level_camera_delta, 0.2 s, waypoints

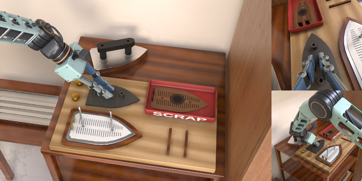R -87 935 733, 64 76 -10, -15 0 -99, 13. Base. Camera 1751, 0 79 62, 100 -1 0

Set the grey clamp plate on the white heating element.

R497416489500501500488 B499500500
